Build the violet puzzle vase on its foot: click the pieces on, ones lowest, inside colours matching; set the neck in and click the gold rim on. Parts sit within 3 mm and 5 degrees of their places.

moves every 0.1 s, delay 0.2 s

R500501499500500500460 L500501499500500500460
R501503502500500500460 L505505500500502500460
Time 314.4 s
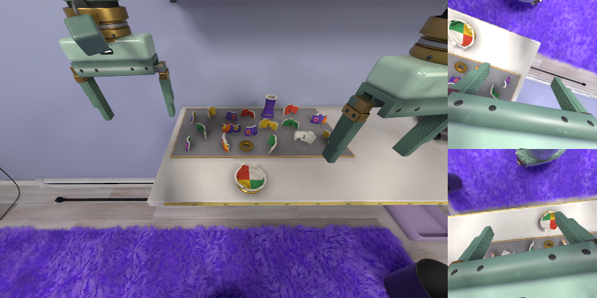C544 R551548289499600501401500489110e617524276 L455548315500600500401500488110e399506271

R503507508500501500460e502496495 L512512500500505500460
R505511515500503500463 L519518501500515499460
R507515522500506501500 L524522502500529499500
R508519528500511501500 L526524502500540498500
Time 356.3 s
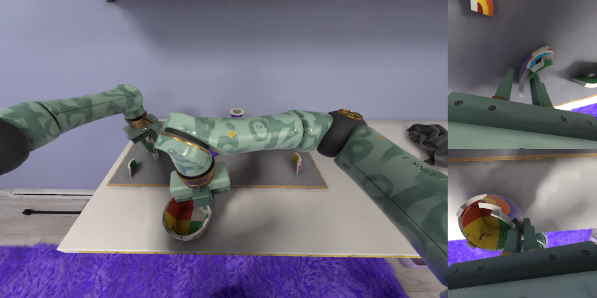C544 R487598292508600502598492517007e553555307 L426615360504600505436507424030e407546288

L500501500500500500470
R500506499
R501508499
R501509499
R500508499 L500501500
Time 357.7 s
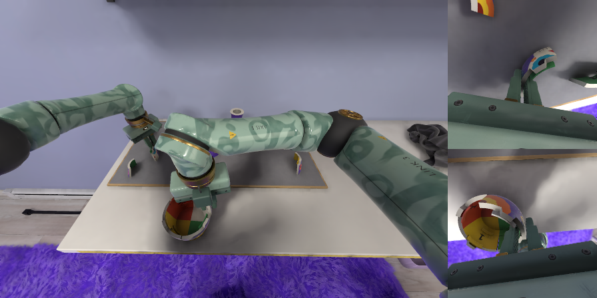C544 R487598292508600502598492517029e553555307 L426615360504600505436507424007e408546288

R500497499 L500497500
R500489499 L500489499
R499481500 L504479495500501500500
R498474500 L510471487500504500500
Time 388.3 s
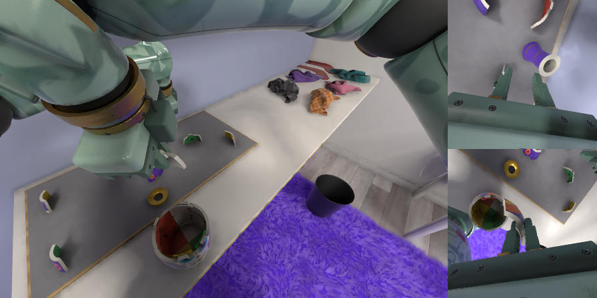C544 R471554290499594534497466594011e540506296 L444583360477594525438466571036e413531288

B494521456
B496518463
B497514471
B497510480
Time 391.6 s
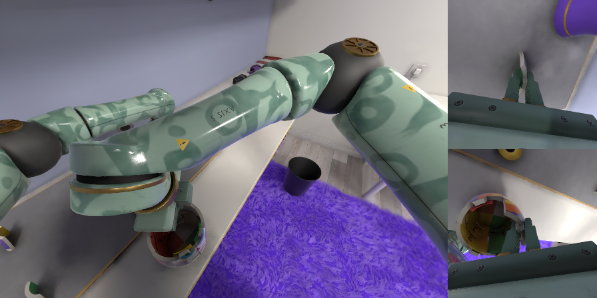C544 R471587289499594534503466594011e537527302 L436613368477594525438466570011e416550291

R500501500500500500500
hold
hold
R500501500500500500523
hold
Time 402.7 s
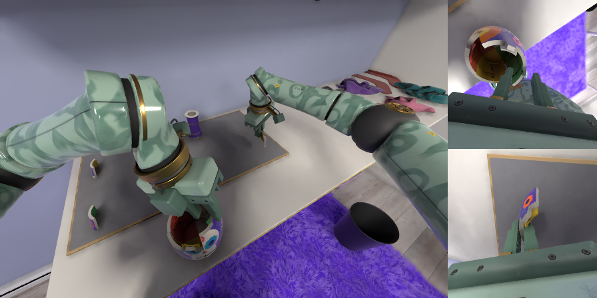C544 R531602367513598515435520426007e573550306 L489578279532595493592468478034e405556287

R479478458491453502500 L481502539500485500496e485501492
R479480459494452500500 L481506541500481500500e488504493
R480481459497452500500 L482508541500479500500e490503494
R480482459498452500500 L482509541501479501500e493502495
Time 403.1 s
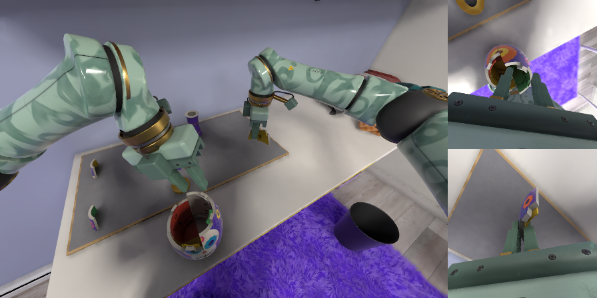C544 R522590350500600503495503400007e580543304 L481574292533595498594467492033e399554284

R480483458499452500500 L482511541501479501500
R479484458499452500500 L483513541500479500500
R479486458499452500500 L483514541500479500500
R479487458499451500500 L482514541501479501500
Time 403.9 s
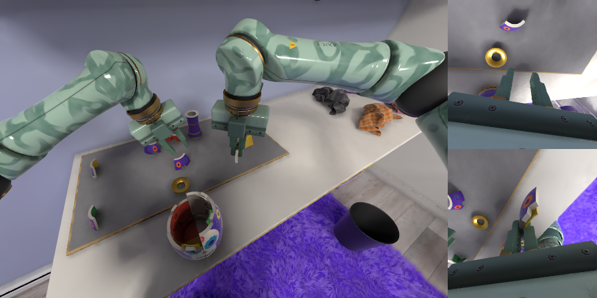C544 R504575314499600501599501483007e576529303 L465583328527595516581469549030e395558281

R477494456497452504500 L482517539501479500500
R477497456495453505500 L483517539501479500500
R477499454492453507500 L482518539501479500500
R478502454489453507500 L482518539501479501500
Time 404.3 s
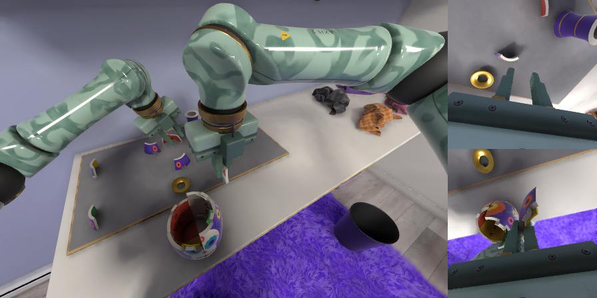C544 R494572295497600499584503553007e568524304 L457590346521595523562469572030e399560282

R480504457488456506500 L483517536501480501500
R483506462487462505500 L485515531501482500500
R487507469489470503500 L488513525501486500500
R491507478492479501500 L493509518501491500500
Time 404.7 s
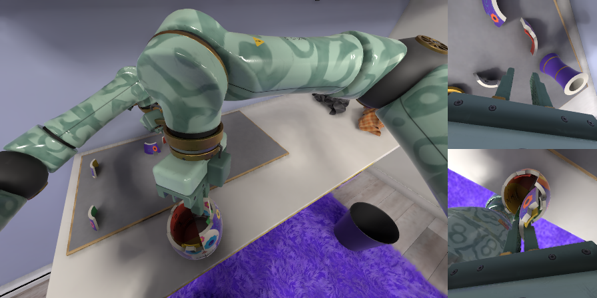C544 R485572276495598482530518594007e557527305 L448597362512595528537469587030e406561286

R495505487495488500500 L497505510501494501500
R498503495498495501500
R500501499 L500501500
R500500499500500500500
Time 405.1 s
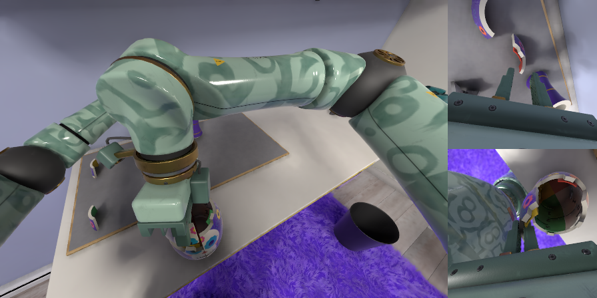C544 R481574266502595469497531595007e549531305 L444601370508595530523469592030e412561289

R500501499
hold
hold
R501501499
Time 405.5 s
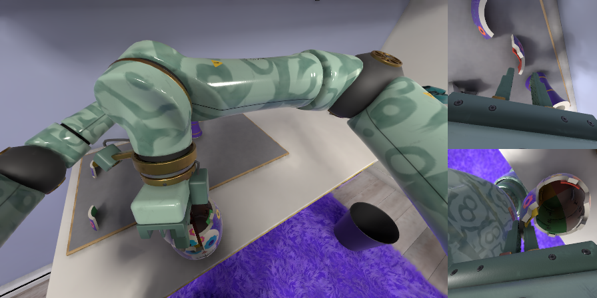C544 R481574266501595469496531595007e549531305 L444601371507595530523469592030e412561288

R501501499
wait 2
R500509499501498501500 L501509502500499500500
R500517500501497503500 L502518505500498499500
R501523501 L503523506
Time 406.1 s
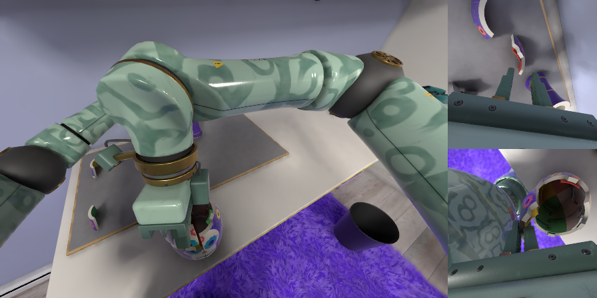C544 R481574266501595469496531595007e549531305 L444601371507595530523469592030e412561288

R501526501 L503522507
R501522501e501514502 L502519506
R501516500 L501515504
R501511500 L501510503
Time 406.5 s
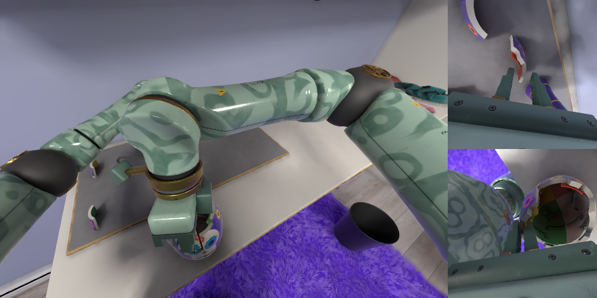C544 R481583266500595470493530595007e550536306 L445610373508595530521469593030e416564289

R500508501 L500506502
R500505500
hold
hold
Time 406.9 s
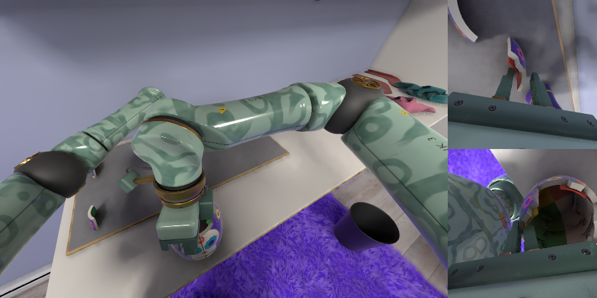C544 R481588267500595470493530595007e550540307 L445614375508595530521469593030e419565289

L500501500
hold
R500505499 L500501500500500500470
R500507499
R501508499
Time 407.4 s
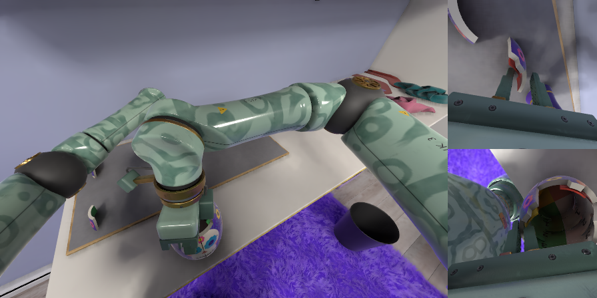C544 R481588267499595470493530595007e550540307 L445615375507595530521469593028e419565290

R501508499
R500506499
R500503499
R500502499 L500501500
hold
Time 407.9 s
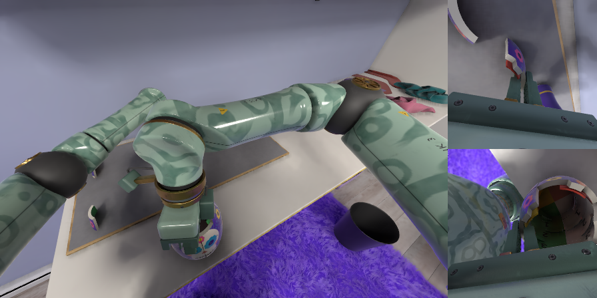C544 R481588267499595470493530595007e551540307 L445615375508595530521469593007e419565290

hold
R500501499500500500500
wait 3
R500501500500500500523
hold
hold
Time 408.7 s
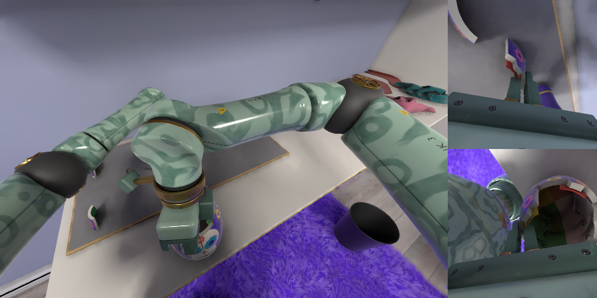C544 R481588267500596470493529595007e550540307 L445615375508595530521469593007e419565290

R500501499
R500498500 L500498500
R500492502500499500500 L500491499
R501484505 L502481495
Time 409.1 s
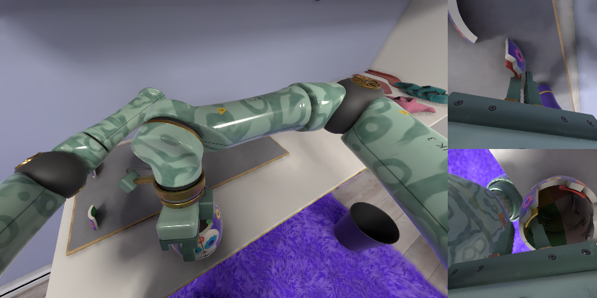C544 R481588267500596470493530595030e550540307 L445614375508595530521469593007e419565290

R501477507 L507472486
R503475511502501500500 L514466475
R512478521508504500500 L522464463
R523484532513511499500 L528465455499501500500
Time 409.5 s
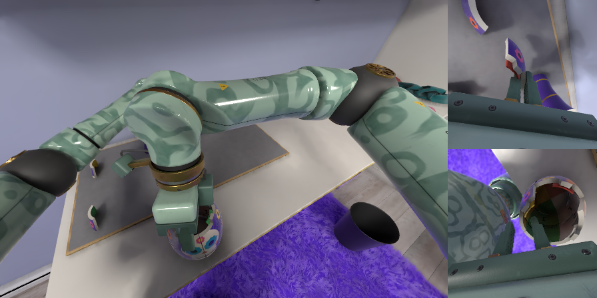C544 R481580270500596471492529595030e551535306 L448605371507595531521468592007e415563289

R534493542516522497500 L531467451
R541500548515532496500 L532469450498502501500
R543503550511538496500 L534471450
R543505550507540496500 L535472449498502500500
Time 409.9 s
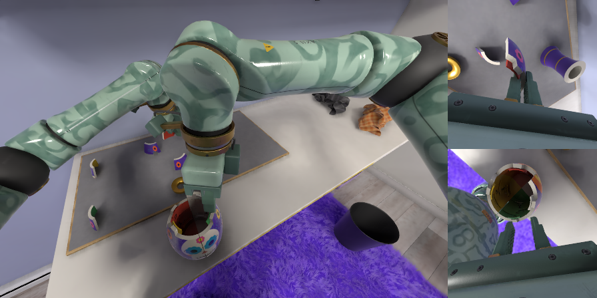C544 R493574286498599490517510598030e563526304 L460589352507594532522467592007e407559287

R541508548504540497500 L536474450
R539509548502541498500 L537475450498501500500
R539510550501541499500 L539476450
R538510551500541499500 L541477451499502500500
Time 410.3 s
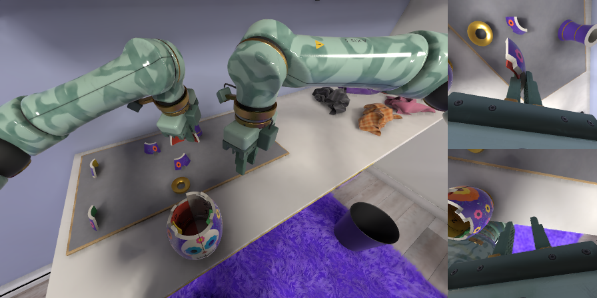C544 R511576308499600499570501571030e582525300 L475576331508595532524467592007e406548288

R536510552500541499500 L543478452499502500500
R533510554501540500500 L544479453
R530510556501540501500 L546481455499501501500
R527510557502541504500 L548483456499502501500e550465496
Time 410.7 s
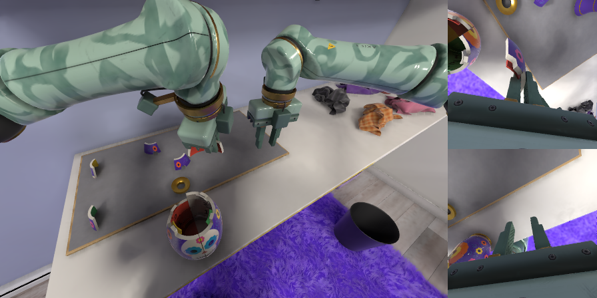C544 R527579330499600499598501518030e592529297 L494565310509595531525468591007e417532290

R522509560504541509500 L551485458499502500500e553471493
R517507560507539513500 L552488463e552476490
R511506556510535514500 L550492470500501499500e551483488
R506504548510529512500 L543495477
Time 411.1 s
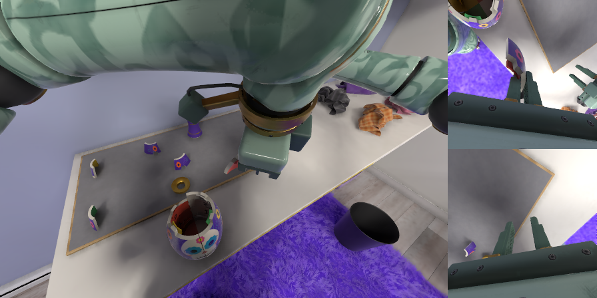C544 R538583356489599505590512458030e592535298 L515558292508595530528469591007e437517289

R502502535508521508500 L531498485500501499500
R499501522506513505500 L519500492
R498501510504506502500 L509501496
hold
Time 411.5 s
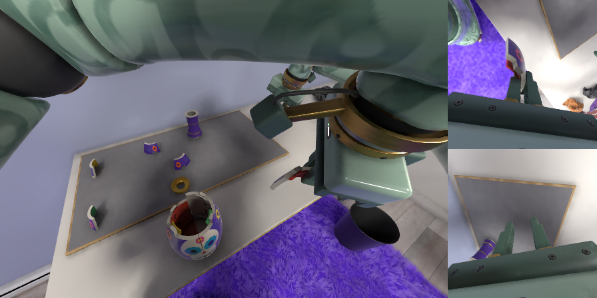C544 R541583374479595522565530430030e590541300 L531555284509595530528468591007e456511284

hold
hold
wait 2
R499501499
hold
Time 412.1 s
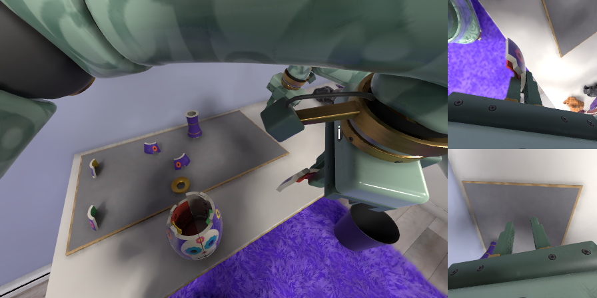C544 R540583376479594525562533429030e590542300 L533555283509595530528468590007e458511283

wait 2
B500499503
B500497511
B500494520
B500492528
B500490536
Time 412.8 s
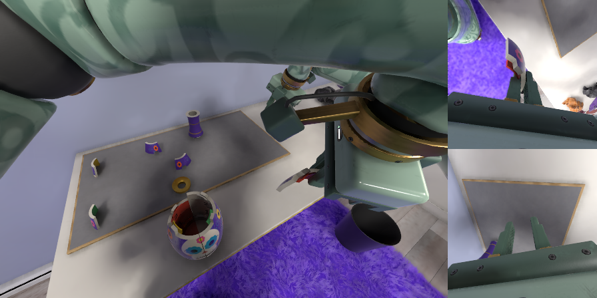C544 R540583376479594525562533429030e590542300 L532555283509595530528468590007e458511283

B500487545
B500485552
B501483559
B501482565
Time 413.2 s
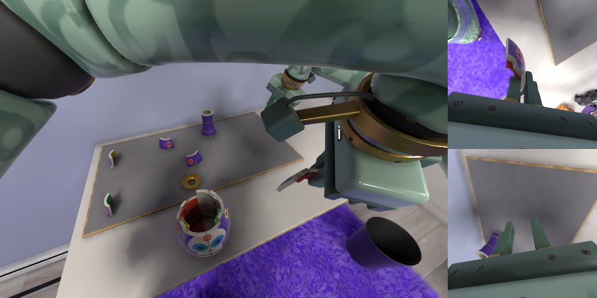C544 R540583376479594525563533429030e590542300 L533555283509595530528468590007e458511283

B501480570
B501479573
B501478577
B501477580
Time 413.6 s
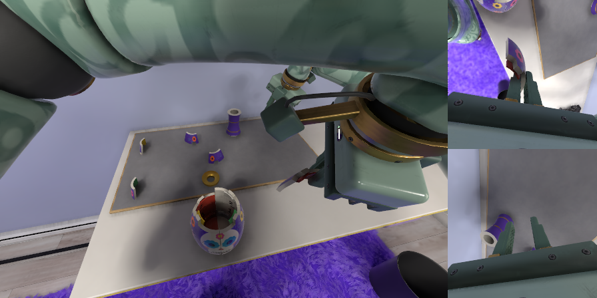C544 R540583375479595525563533429030e590542300 L533555283509595530528468590007e458511283

B501477581
B501477581
B501477580
B501478579
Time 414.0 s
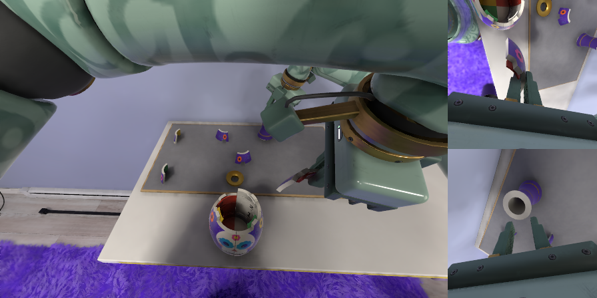C544 R540583375479595525563533429030e590542300 L532555283509595530528468590007e458511283

B501479576
B501479571
B501481566
B501483562
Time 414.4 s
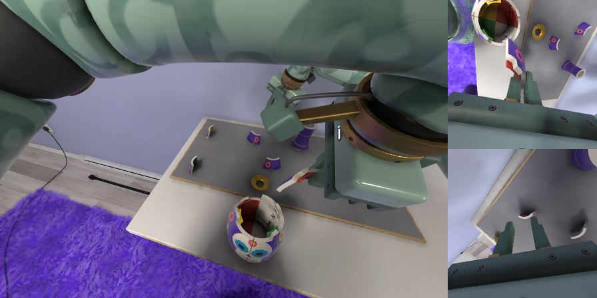C544 R540583375479595525563533429030e590542300 L533555283509595530528468591007e458511283

B500484555
B500486547
B500489540
B500491532
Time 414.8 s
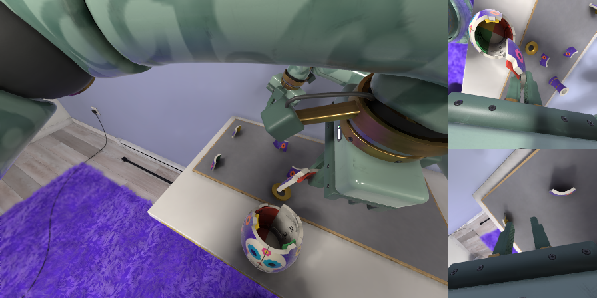C545 R540583375479595525563533429030e590542300 L533555283509595530528468591007e458511283

B500493524
B500496515
hold
hold
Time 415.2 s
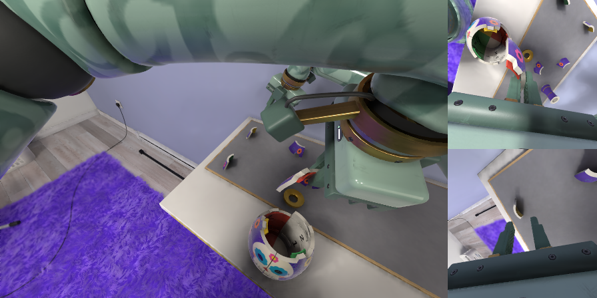C544 R540583375479595525563533429030e590542300 L533555283509595530528468590007e458511283

hold
hold
R496509502500498500500 L497521501499501499500
R490520506500495500500 L494541504499502499500
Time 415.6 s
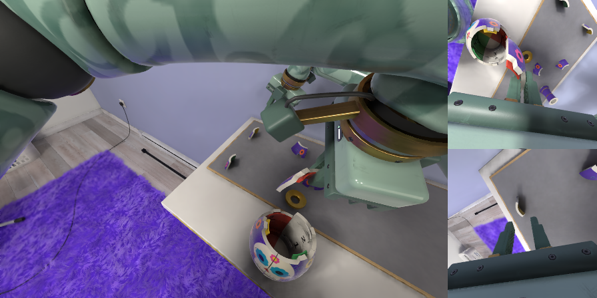C544 R540583376479594525563533429030e590542300 L533555283509595530528468590007e458511283

R484532512500493500500 L493546505499502499500
R482539514500491500500 L495540503498502499500e493530512
R483540512500492500500 L497529501
R485538511501495500500 L499520499
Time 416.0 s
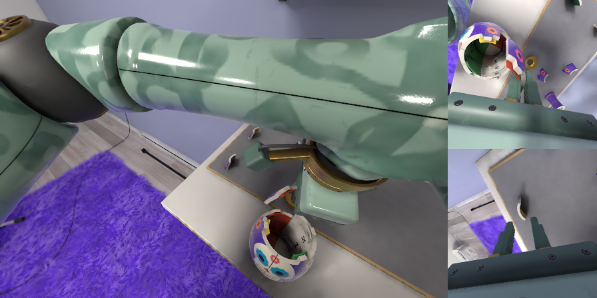C545 R535594379477595522568532434030e585546302 L530571285511595529530469590007e456521288

R489534509 L500521498
R492529506 L500524497
R495519504 L500521497
R497511502 L500516498
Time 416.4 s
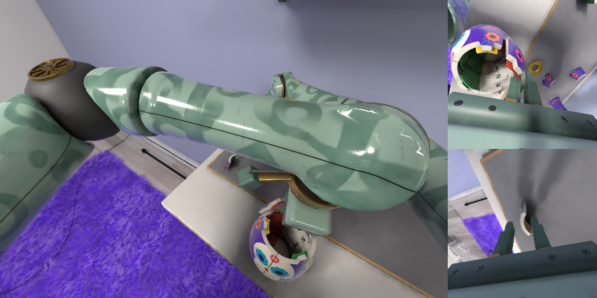C544 R530610384475595521572532439030e573554305 L530582285511595528531470590007e455529290

L500512498
R500502500 L500509498
hold
hold
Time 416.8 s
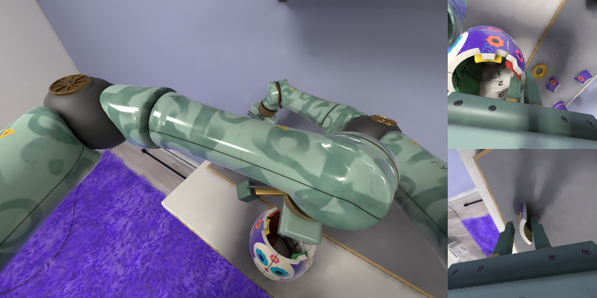C544 R528614384475595521572533439030e569557306 L530588285511595528531470590007e455534291

hold
R499500500500500500470 L500506499
L500508499
L500509499
L500508499
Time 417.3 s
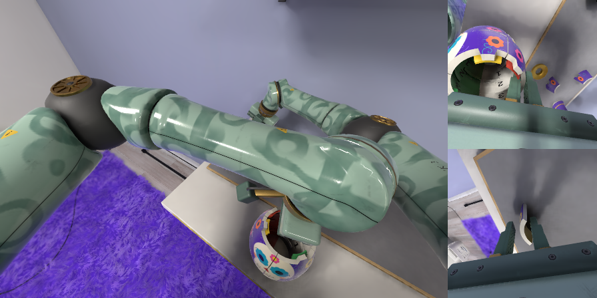C544 R528614385475595521572533439013e569557306 L530588285512595528531469590007e455534291

L500505499
L500502499
hold
hold
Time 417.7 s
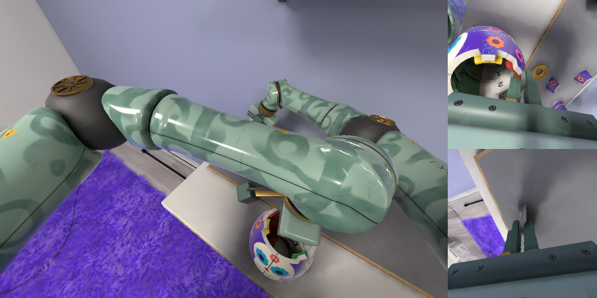C544 R528614385475595521572533439007e569557306 L530588285511595528530469590007e456534291

L500501499500500500500
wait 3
L500501499500500500523
hold
hold
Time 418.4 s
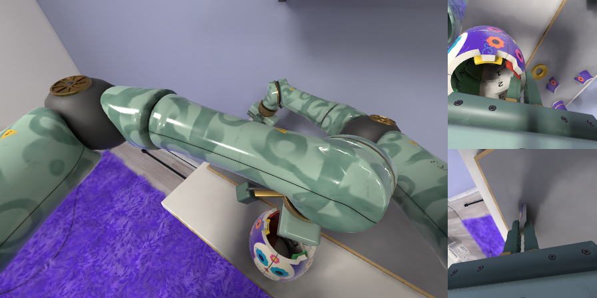C544 R528614385475595521572533439007e569557306 L530588285512595528530470590007e455534291

L500501500
L500500500
R500495500 L499495498
R499487499 L498488495
R496479492500498500500 L497481493
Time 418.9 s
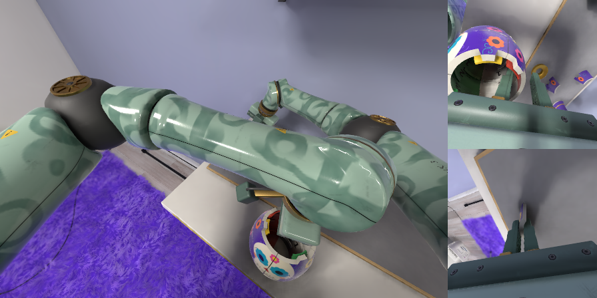C544 R528614385475595521572533439007e569557306 L530588285512595528530470590030e455534291

R492474483500497500500 L496475492
R486472472500493500500 L487473493496498502500
R481473462499488501500 L475474496491494504500
R477476456499482501500 L460483503488485504500
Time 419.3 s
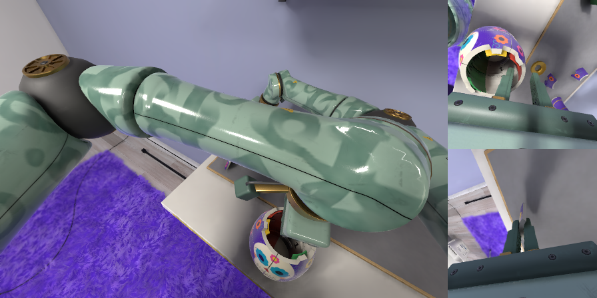C544 R526605382475594521574533441007e574553305 L529580282512595528530469590030e454527290

R476477454499478500500 L447495511487474504500e454486500
R476479453498476500500 L441504516487465502500e448493499
R476480453498475500500 L442509518488458500500
R476482452499475500500 L444513520491455500500
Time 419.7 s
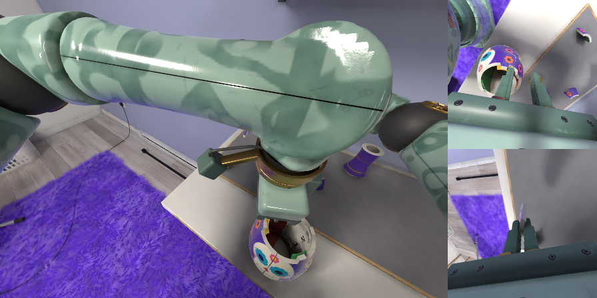C544 R517594364470594515586533461007e583548303 L512572284503599514510485598030e440519290

R476482452499475500500 L445515521495455500500
R476482452499475500500 L445516522497454500500
R476483451499475500500 L444516523499454500500
R476484451499475501500 L445517523500454500500e456504480
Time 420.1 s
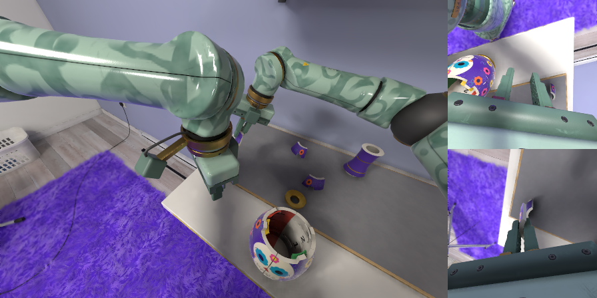C544 R507585344468595503594533494007e585543302 L488577292500600502448499585030e416518286

R476484451499475501500 L446517523500454500500e460506479
R476486451499475500500 L446518523500455501500
R476486451499476500500 L446517524500455501500
R476486450499476500500 L446517523500455501500
